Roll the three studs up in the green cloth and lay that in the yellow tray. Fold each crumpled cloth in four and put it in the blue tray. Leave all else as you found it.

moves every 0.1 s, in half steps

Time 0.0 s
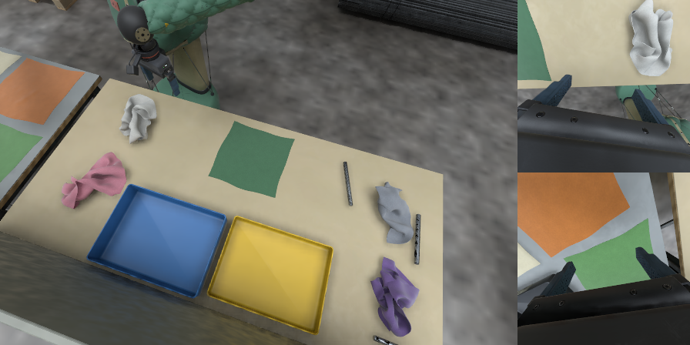C567 R261675388500600500584500445110e207636502 L426661399500600500416500555110e525606477

R499496504 L499496504
B500501500
R500498502 B500503501
L501498502 B500507501
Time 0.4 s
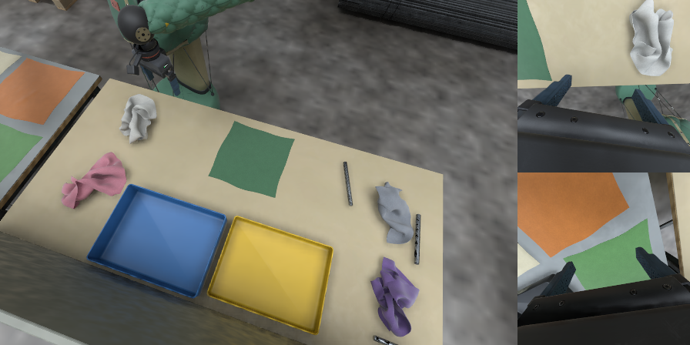C567 R262675387500600500584500445110e208636501 L427660399500600500416500554110e526606477

B499511502
B499514502
B499518503
B498521504
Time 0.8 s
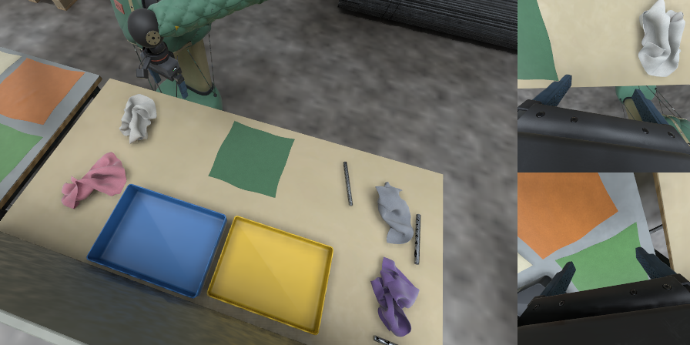C567 R269675383500600500584500446110e214636497 L434661396500600500416500554110e532607475

B498524504
L499496504 B498528505
B498532506
B498534506
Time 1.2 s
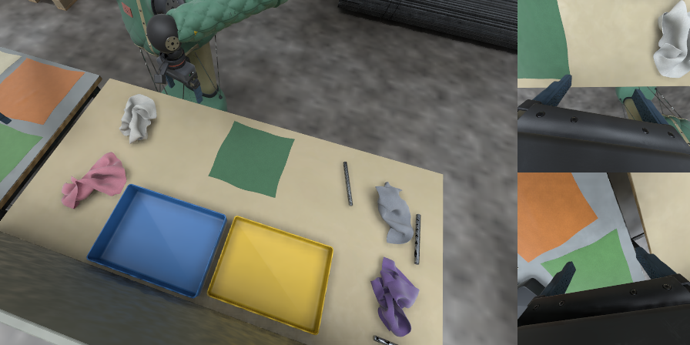C567 R283675376500600500585500447110e225636489 L448661390500600500415500552110e544607472

B498536506
B497540507
B497542508
B497545508
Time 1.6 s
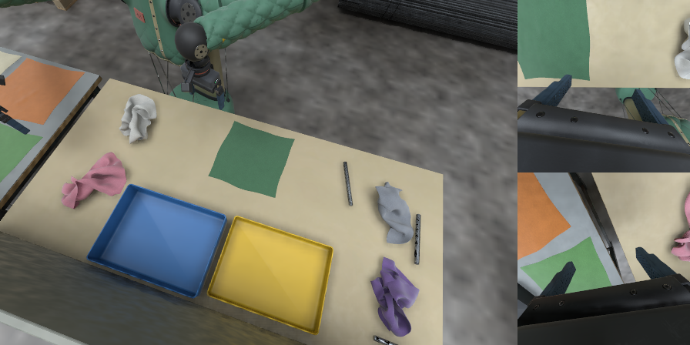C567 R303675365500600500586500449110e241636478 L467661384500600500414500551110e561607467

B497546508
B497549509
B496551509
B496552509
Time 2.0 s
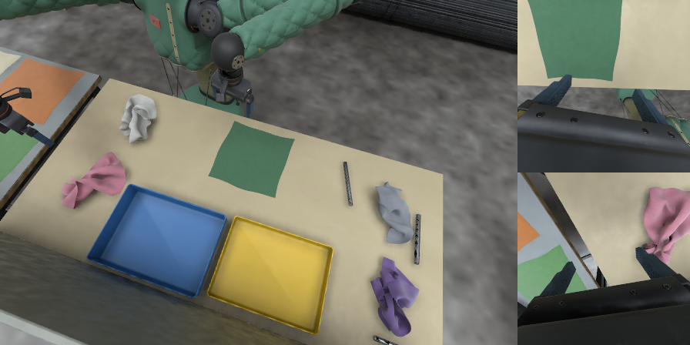C567 R324675355500600500587500451110e262636464 L487661377500600500413500549110e582607462

B496554510
B496556511
B496556510
B496557510
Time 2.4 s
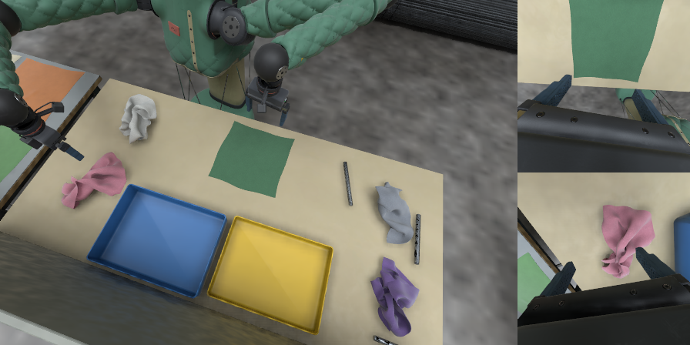C567 R355675340500600500589500454110e286636450 L517661368500600500411500546110e605607457

B496559511
B496558510
B496559510
B496559511
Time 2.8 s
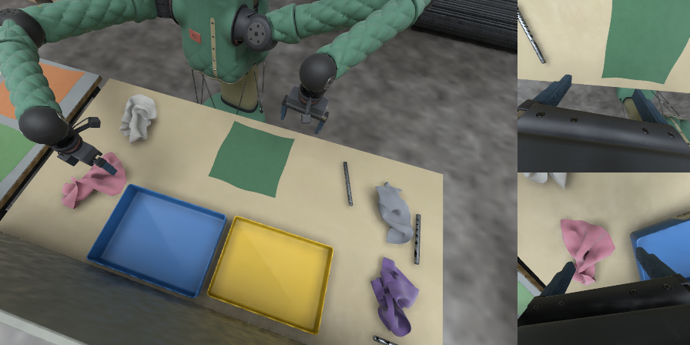C567 R384675328500600500590500457110e312636435 L546661361500600500410500543110e631606452

B496558511
B496558510
B496556510
B496556510
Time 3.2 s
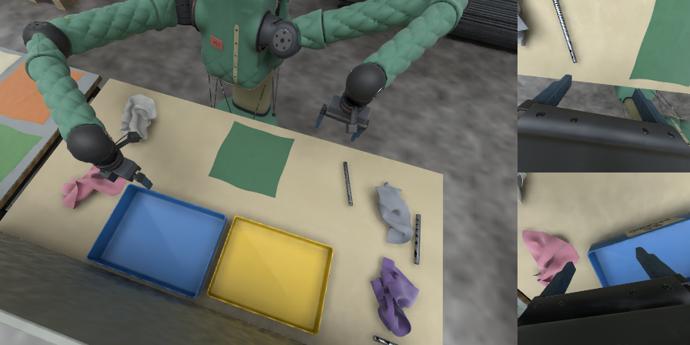C567 R410675318500600500591500460110e338636421 L571661355500600500408500540110e656606448

B496556510
B496555510
B496552509
B496551509
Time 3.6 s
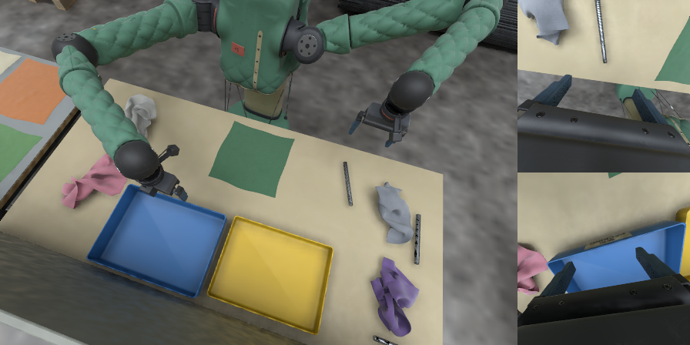C567 R441675306500600500593500463110e363636409 L601661349500600500407500537110e681606445

B497549509
B497546508
B497544508
B497542508
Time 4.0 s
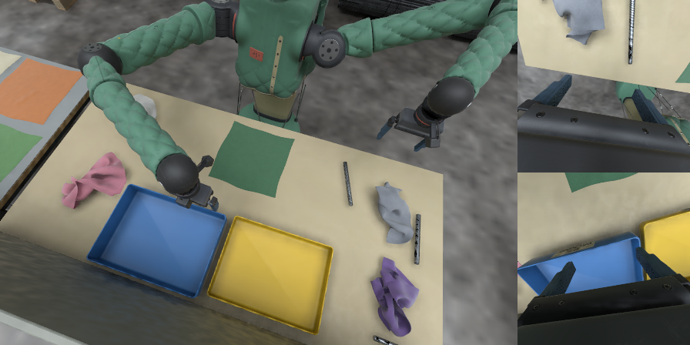C567 R465675299500600500594500465110e385636399 L623661345500600500406500535110e701606443

B497540507
B497536506
B498534506
B498531506
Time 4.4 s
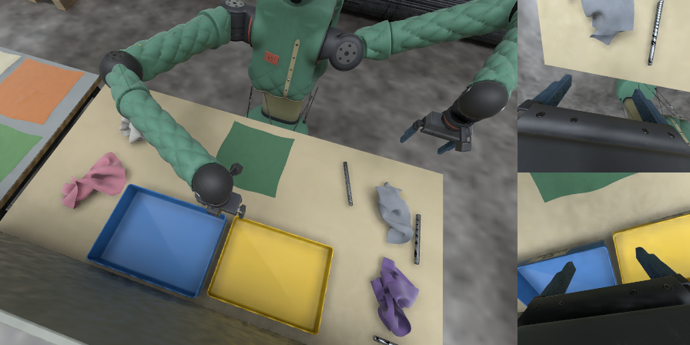C567 R484675293500600500594500467110e402636392 L641660343500600500406500533110e718606442

B498527505
B499523504
B499521503
B499517503
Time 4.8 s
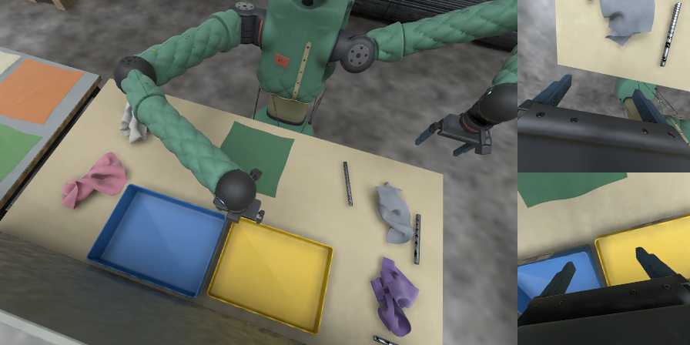C567 R495675290500600500595500468110e414636387 L653661341500600500405500532110e729606441

B499514503
B499510502
B499506501
B500503500
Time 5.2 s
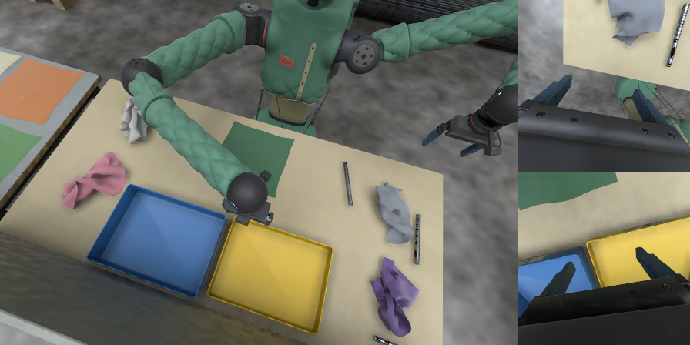C567 R501675288500600500595500468110e419636385 L657661341500600500405500531110e734606442

hold
hold
hold
hold
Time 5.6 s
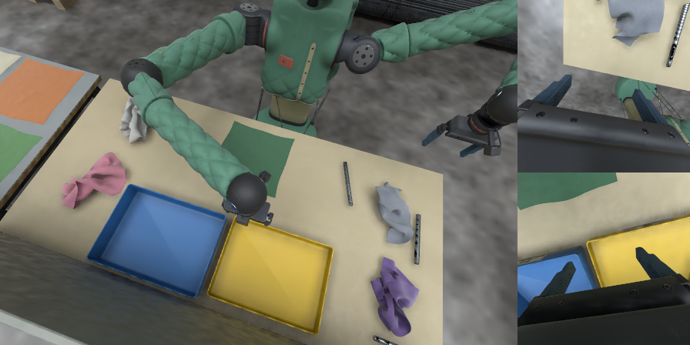C567 R500675288500600500595500468110e420636385 L657661340500600500405500532110e734606441

hold
hold
hold
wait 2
Re508502492 L499498504e502498484
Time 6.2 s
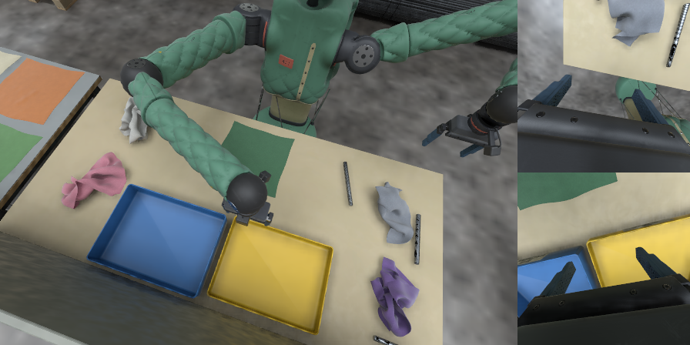C567 R500675288500600500595500468110e420636385 L657661340500600500405500532110e734606441

R499498504 Le502494484
Re506496491 Le502492484
Re506496491 Le502490482
Re506494491 Le502488482
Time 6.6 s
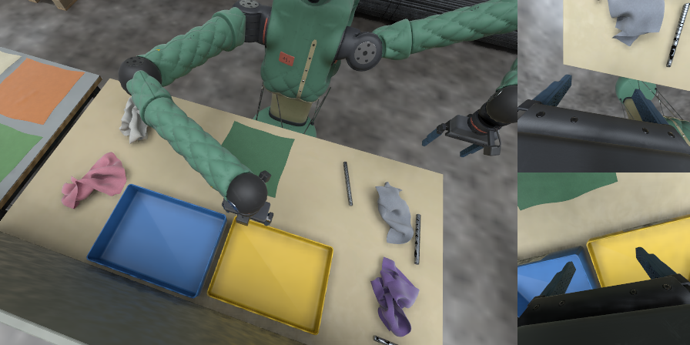C567 R500675288500600500595500468110e419634385 L657661340500600500405500532110e734604441

R500498502e506494491 L500498502e502486482
Re506492491 Le502484482
Re506490491 Le502482482
Re504490491 Le505480481
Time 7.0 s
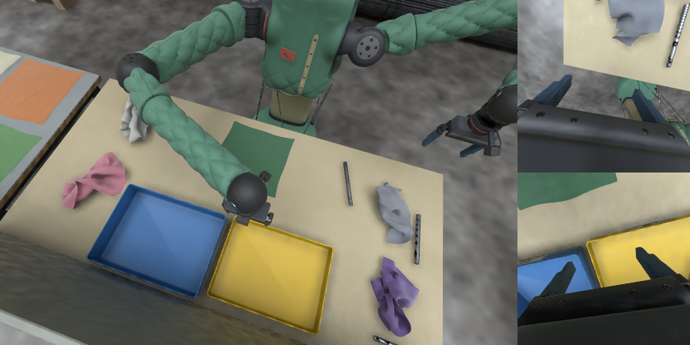C567 R500675288500600500595500468110e419631384 L657661340500600500405500532110e735599441

Re504490491 Le505478479
Re504486491 Le503476480
Re506486491 Le503476480
Re506488491 Le503476478
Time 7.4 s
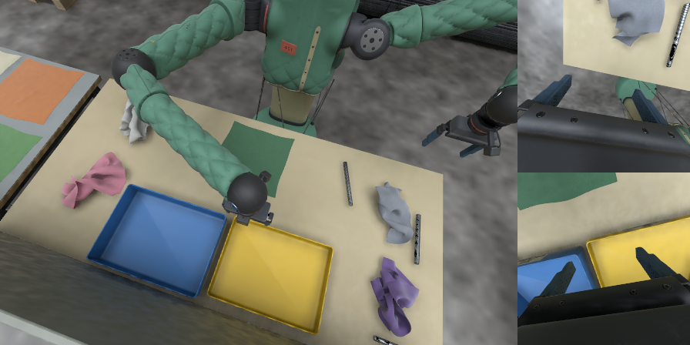C567 R500675288500600500595500468110e418628384 L657661340500600500405500532110e735593440

Re506486491 Le504474476
Re506486491 L499498504e504474476
Re506486491 Le504476476
Re506486491 Le504476476
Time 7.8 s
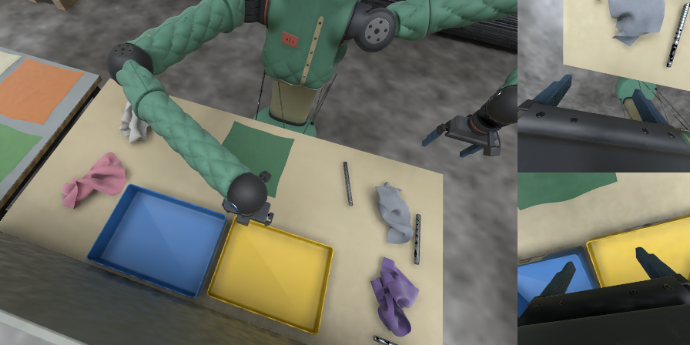C567 R500675288500600500595500468110e417623384 L657661340500600500405500532110e736586438

Re506486491 Le504476474
Re508484492 Le504476474
Re508484492 Le504476474
Re508486492 Le505478472
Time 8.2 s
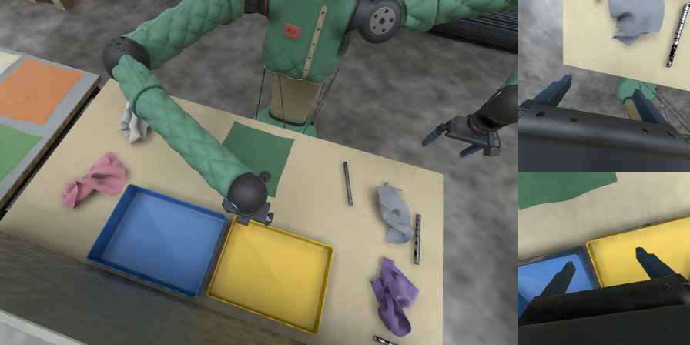C567 R500675288500600500595500468110e417619384 L657661340500600500405500532110e736578436

Re508486492 Le505478472
Re508484492 Le503476472
Re508484492 Le503478472
Re510486492 Le505482472
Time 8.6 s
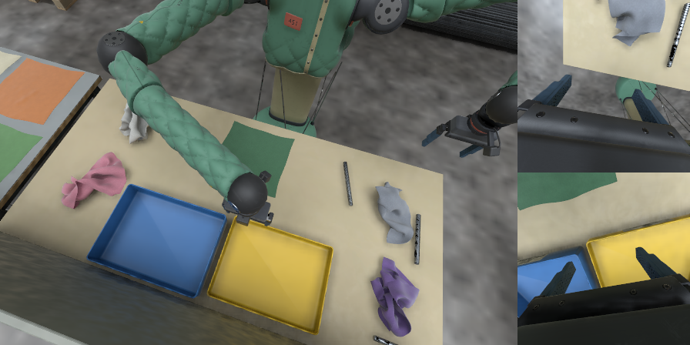C567 R500675288500600500595500468110e416614383 L657661340500600500405500532110e737571433

Re511484490 Le505482472
Re511486490 Le505484470
Re511486490 Le505484470
Re511484490 Le505484470
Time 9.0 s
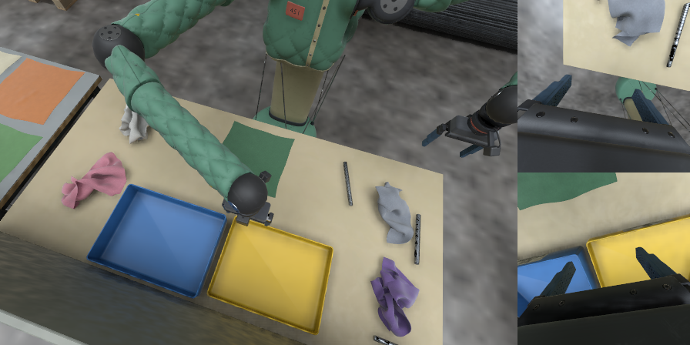C567 R500675288500600500595500468110e416610383 L657661340500600500405500532110e737565430

Re513484491 L499496504e505486470
Re513484491 Le505488472
Re513490491 Le504494474
Re512494493 L499496504e504500476
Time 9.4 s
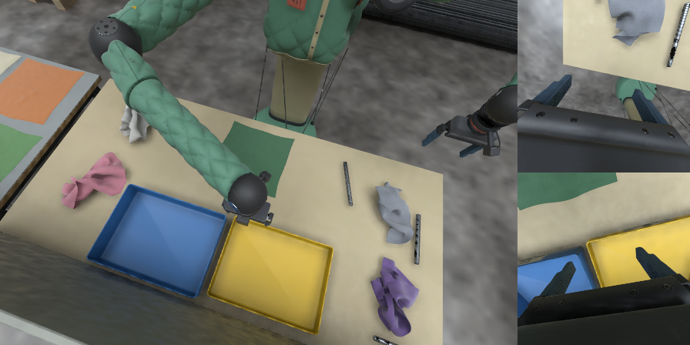C567 R500675288500600500595500468110e417605383 L657661340500600500405500532110e738559427

Re512494493 Le503500478
Re512496493 Le503502480
R499494504e512498493 Le503506480
Re513496491
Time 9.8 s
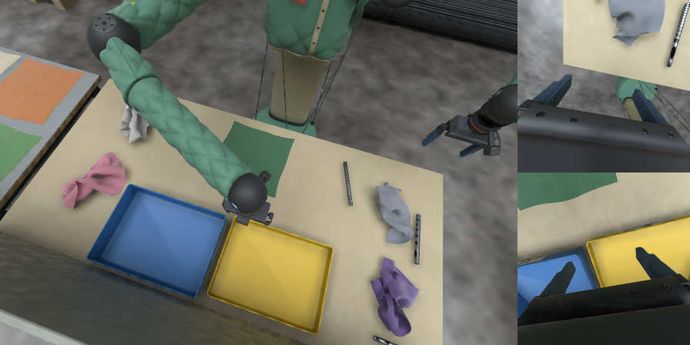C567 R500675288500600500595500468110e417603383 L657661340500600500405500532110e738556425

R498494501e513500491 Le502510482
L500494502
L500494502
hold
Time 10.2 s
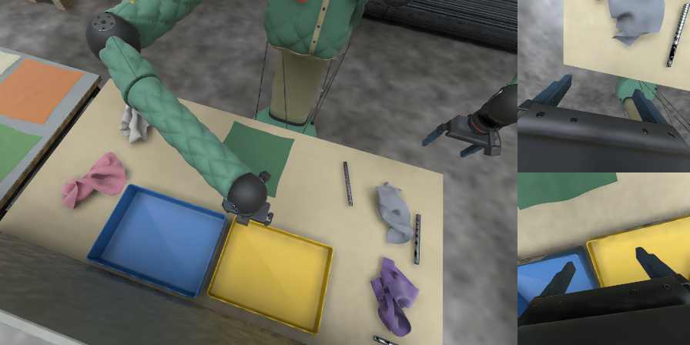C567 R500675288500600500595500468110e417602383 L657661340500600500405500532110e738555425

hold
R486496521500500500496 L484504500500498500496
R471498540500500500490 L466512496500496500491
R458498553 L454518495500494500500
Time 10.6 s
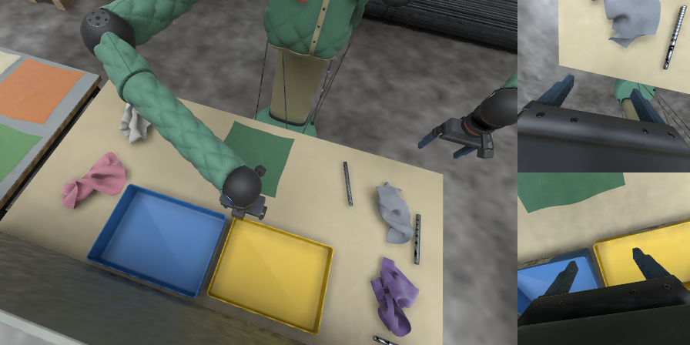C567 R496675293500600500595500468100e413602386 L653663339500600500405500530101e738560421

R454498560500500500492e453500540 L448520493498492500491
R447498569e449498545 L442526492498492500500
R444498573500500500492e448500549 L439528489500492500493
R441498578e445498556 L437530488500490500500
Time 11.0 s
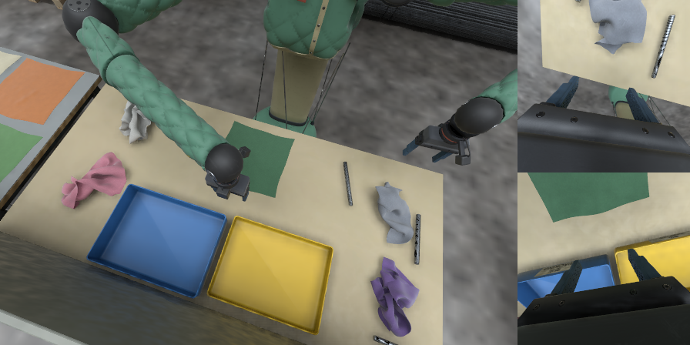C567 R485675308500600500595500468084e400601397 L640669337500600500403500523087e739578410

R438502583500500500492 L431534489500490500492
R438498583 L429532488500490500500
R435496585502502499491 L427532488498490500492e464670437
R435500587 L427534488498490500500e452658438
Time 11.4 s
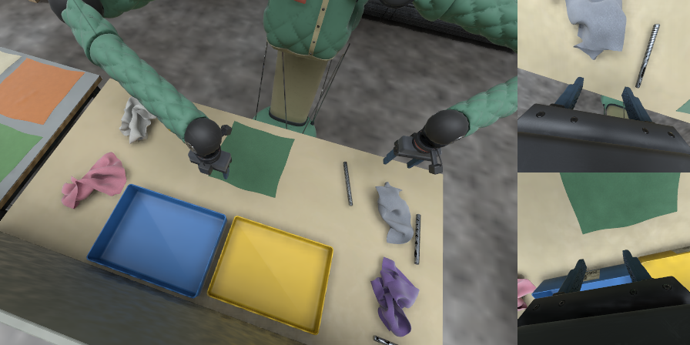C567 R472676326500600500595500468067e386601414 L625677334500600500401500516071e736611398

R435500585500500500492 L427534488500490500493
R436500583 L429534488500490500500
R439498579500500500494 L433530487499490498494
R444498575 L439530489499492498500
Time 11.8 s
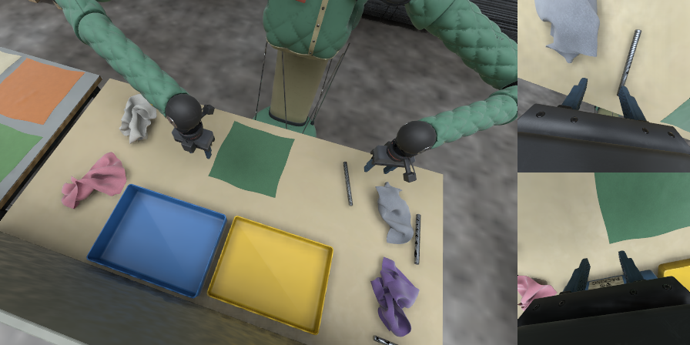C567 R460676341500600499595500468053e375601434 L612684331500600500400500509058e724637387

R449500570502500500494e471500567 L443526490498492500495
R453500562e474494562 L449524491500492500500
R460500554500500500497 L456520493500494500497
R468498544 L464518497500496500500
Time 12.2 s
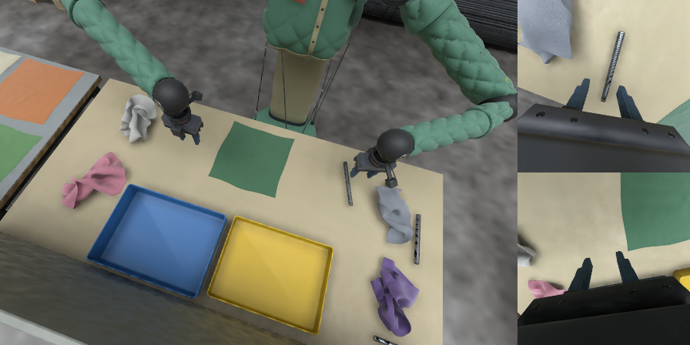C567 R449677356500600499595500468044e369600450 L599691329500600500400500503050e714652381

R475496535 L472510497498496500500
R484498521 L484504498
hold
hold
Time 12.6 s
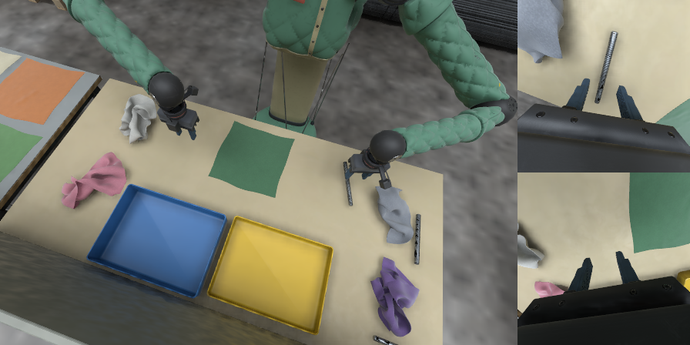C567 R446677359500600499595500468044e367600456 L596692328501600500400501502050e710656379

hold
hold
hold
R501496504 L501496504
hold
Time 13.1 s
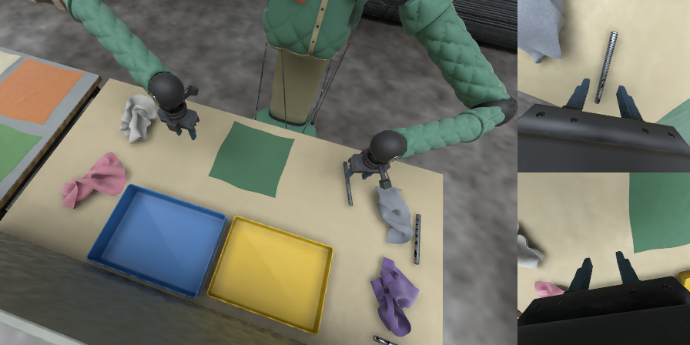C567 R446677359500600500595500468044e367600456 L596692328501600500400501502050e710655379

R501496502 L501496502
hold
hold
hold
Le501482490
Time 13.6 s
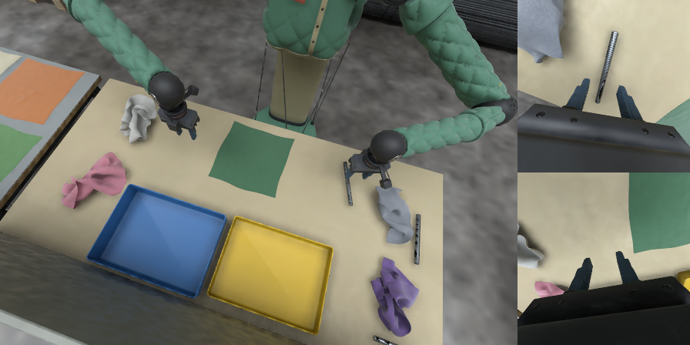C567 R447676359500600500595500468044e367600455 L596692328501600500400501502050e710655379

Le506464485
Le505460481
Le505464481
Le505462481
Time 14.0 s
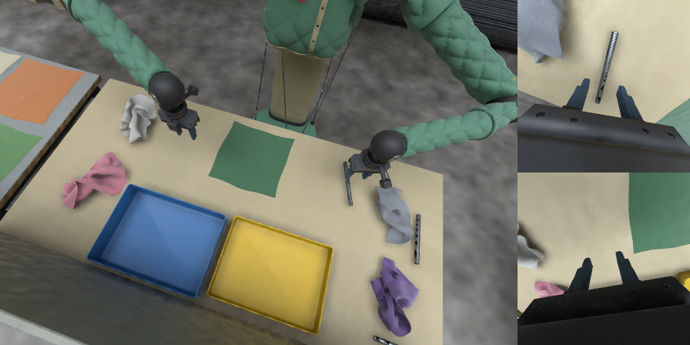C567 R447677359500600500595500468044e367600455 L596692328501600500400501502050e713646376

R500496502 Le502466482
Le502470484
Le500470484
Le500470484
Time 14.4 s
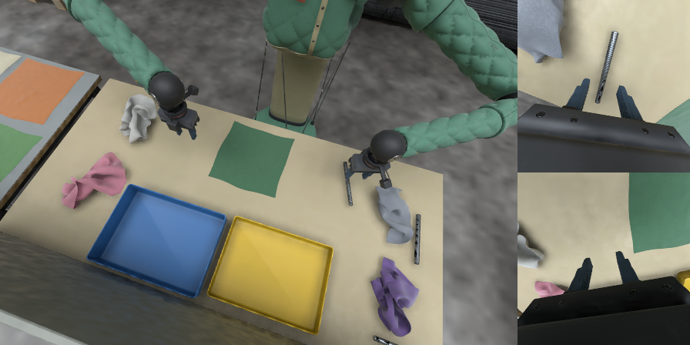C567 R447676359500600500595500468044e367600455 L596692328501600500400501502050e714637373

Le498470483
Le498470483
Le498474485
L500496502e498474485
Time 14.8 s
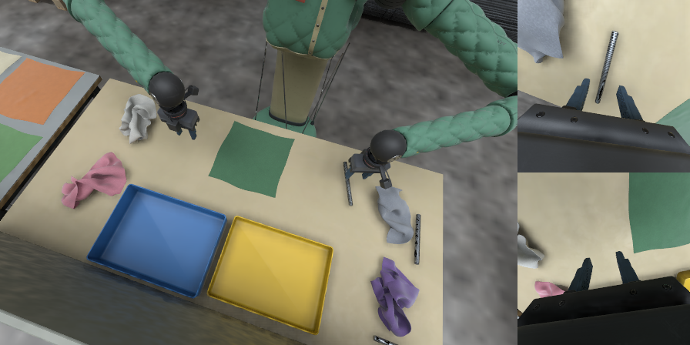C567 R447676359500600500595500468044e367600455 L596692328501600500400501502050e715630371

Le496474484
Le496474484
Le496474484
Le494474484
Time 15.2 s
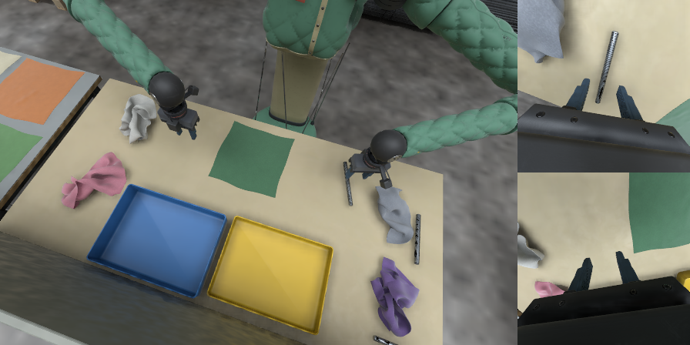C567 R447676359500600500595500468044e367600455 L597692328501600500400501502050e715623369

Le494474484
Le492476483
Le493480486
Le493476486
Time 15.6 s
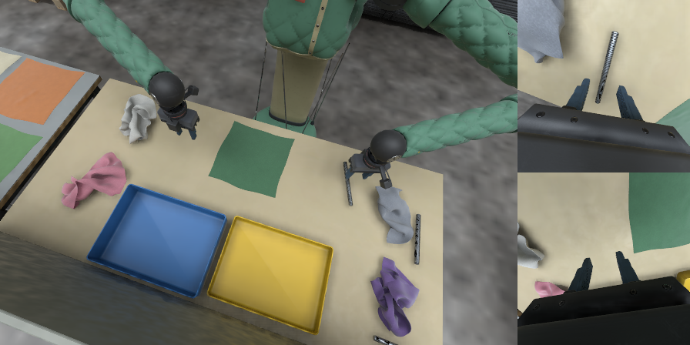C567 R447676359500600500595500468044e367600455 L597691328501600500400501502050e715617367

Le493476486
hold
hold
hold
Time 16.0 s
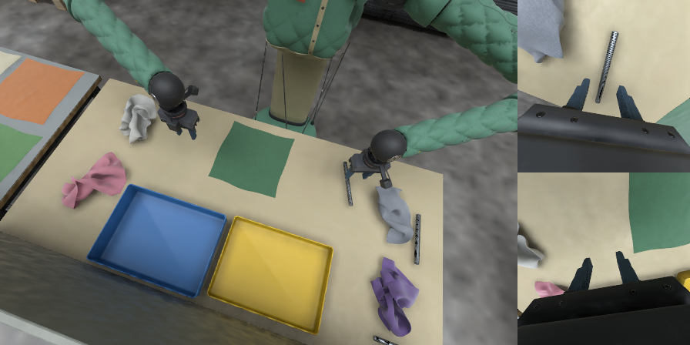C567 R447676359500600500595500468044e367600455 L597691328501600500400501502050e715614366

L500518502500500502493
L500538500501500502485
L500552500
L498558500500500500495
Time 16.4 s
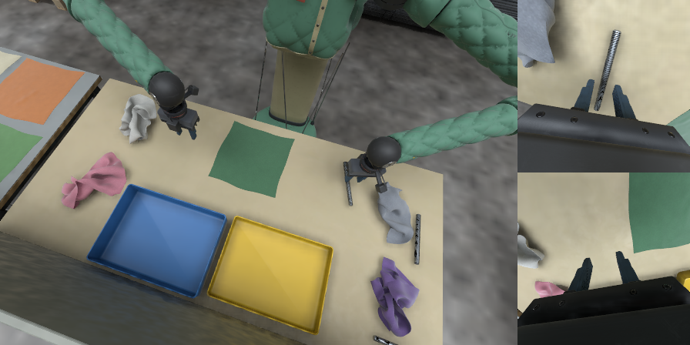C567 R447676359500600500595500468044e367600455 L596701328500600501400500502030e714616366

L498558501
L499550504
L501528502e488508489
L501508502
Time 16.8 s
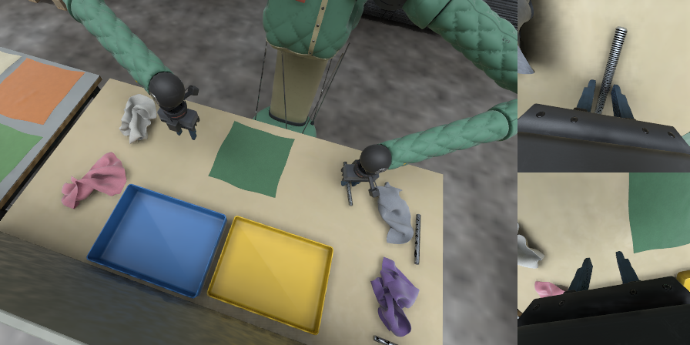C567 R447676359500600500595500468044e367600455 L596710328500600500400500502030e713620365

hold
hold
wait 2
L498498500
hold
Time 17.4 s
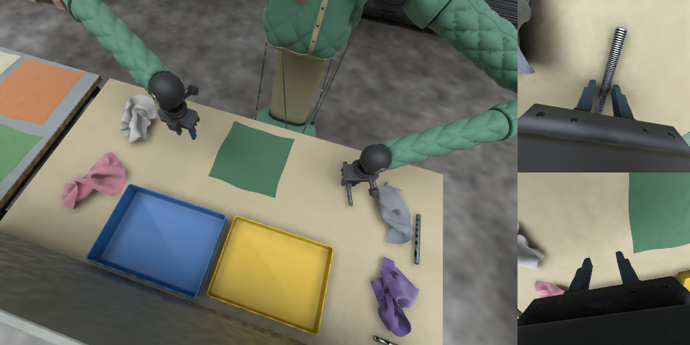C567 R447676359500600500595500468044e367600455 L596710328500600500400500502030e712620364

hold
hold
L500496502500500500470
hold
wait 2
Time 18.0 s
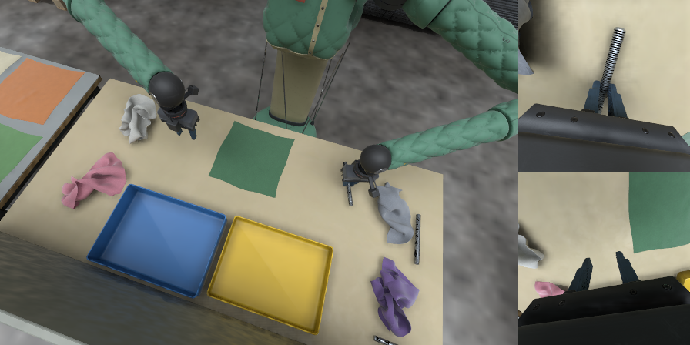C567 R447676359500600500595500468044e367600455 L596710328500600500400500502016e712620364

hold
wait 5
L498486501500504500500
L493472502500506500500
L491464502500508500500
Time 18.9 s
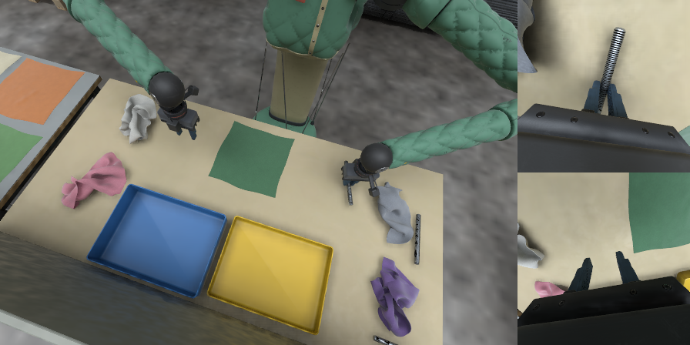C567 R447676359500600500595500468044e367600455 L596707328500600500400500504016e712619364

L491464504500510500500
L487472503500512500500
L481478503500514500500
L472482503500518500500
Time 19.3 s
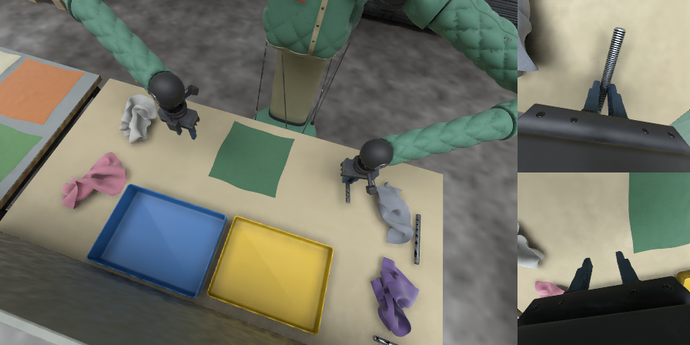C567 R447676359500600500595500468044e367600456 L592701328500600501401499515016e711618362

L468484504500520500500
L459484506500524500500
L453484507500528500500
L450484508500530500500
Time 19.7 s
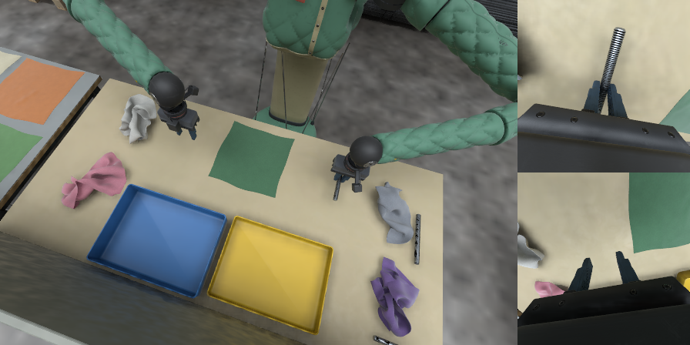C567 R447676359500600500595500468044e367600455 L584699329500600501405499531016e705620357

L446486509500530500500e453506457
L442486510500532500500e446504453
L438486509500534500500e444504453
L436490509500536502500
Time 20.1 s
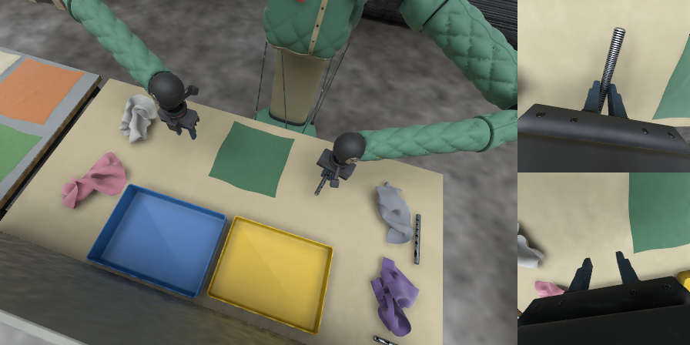C567 R447676359500600500595500468044e367600456 L572697330500600501415499553016e695620348

L438490509498536501500
L438490509498534500500
L437492511500534500500
L440494510500534500500
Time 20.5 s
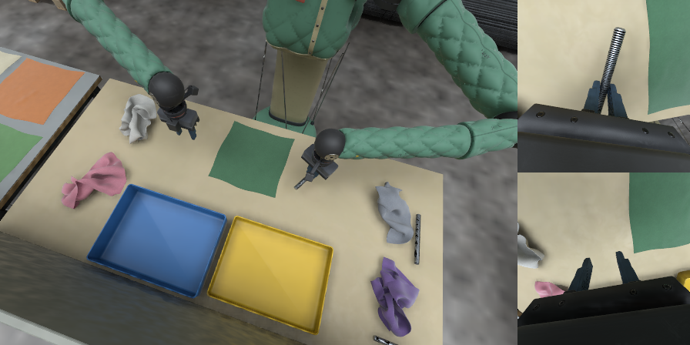C567 R446676359500600500595500468044e367600456 L558696332500600501432500574016e683622340

L440494510500534500500
L440494510500532500500e433504464
L442496510500530500500e436502467
L439496511500534502500e434502469
